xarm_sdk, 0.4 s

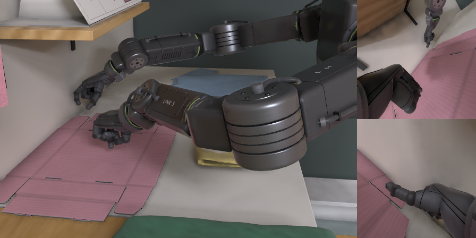R 737 -157 25, 19 0 -98, 98 -1 19, 20, tips 85 24 72, 12 77 99, 5 36 63, -8 34 56, -18 33 50. L 593 122 40, 28 -16 -95, -82 47 -32, 0, tips 18 -37 68, 15 -40 104, 5 -37 62, -8 -33 56, -19 -32 50. Base. Camera 326 925 429, 13 -92 -37, -99 -14 -1
right.set_servo_cartesian([736.9, -157.5, 25.4, 168.9, -0.1, 89.6])
right.set_gripper_position(208)
right.move_thumb(85.5, 24.2, 72.2)
right.move_index(12.3, 76.6, 99.3)
right.move_middle(5.1, 36.5, 62.7)
right.move_ring(-8.2, 33.9, 55.8)
right.move_little(-18.1, 32.9, 50.5)
left.set_servo_cartesian([593.0, 122.0, 40.1, -161.1, 0.1, -120.0])
left.set_gripper_position(0)
left.move_thumb(17.7, -36.8, 67.6)
left.move_index(14.9, -39.8, 104.4)
left.move_middle(5.1, -36.6, 62.3)
left.move_ring(-8.4, -33.4, 55.5)
left.move_little(-18.8, -32.3, 50.4)
base.move(0.0, 0.0, 0.0)

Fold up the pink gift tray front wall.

right.set_gripper_position(0)
right.move_thumb(53.0, 67.4, 71.1)
right.move_index(12.3, 76.2, 99.2)
right.move_middle(5.2, 36.4, 62.6)
right.move_ring(-8.3, 33.4, 55.4)
right.move_little(-17.9, 32.8, 50.0)
left.set_servo_cartesian([593.0, 121.9, 40.1, -161.1, 0.1, -120.0])
left.move_thumb(17.6, -36.9, 67.7)
left.move_index(14.8, -39.6, 105.0)
left.move_middle(5.0, -36.1, 63.1)
left.move_ring(-8.3, -33.4, 56.1)
left.move_little(-18.8, -32.3, 50.7)
base.move(-0.2, 0.0, 0.0)
